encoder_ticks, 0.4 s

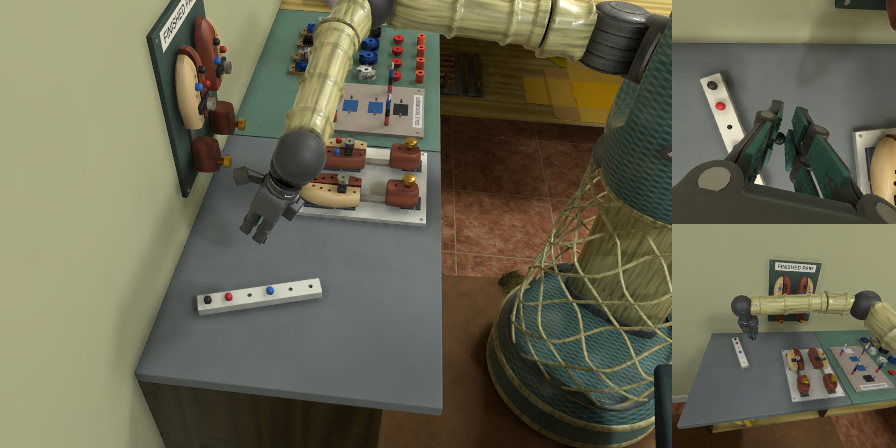R joints 100 60 76 92 -110 -91 106, 816 -542 122, 12 -41 -90, -96 -27 0, 14. Torso joints 589. Base. Camera 1328 98 953, -53 -46 -71, -66 75 2
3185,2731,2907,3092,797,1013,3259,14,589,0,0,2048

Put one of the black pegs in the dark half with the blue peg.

3203,2878,2910,3244,776,985,3259,0,590,0,0,2048
